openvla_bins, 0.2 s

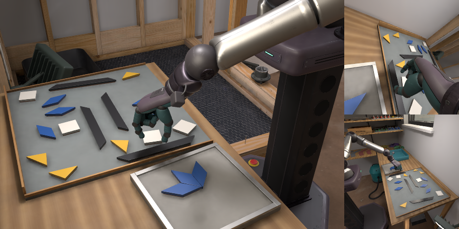R -47 52 949, 1 83 56, -96 -15 23, 27, tips 15 18 124, 15 76 125, 7 43 74, -10 40 66, -21 39 60. Base. Camera 650, 0 -83 -57

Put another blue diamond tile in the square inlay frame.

97 114 147 128 128 128 72 128 128 128 128 128 128 128 128 128 128 128 128 128 128 128 128 128 128
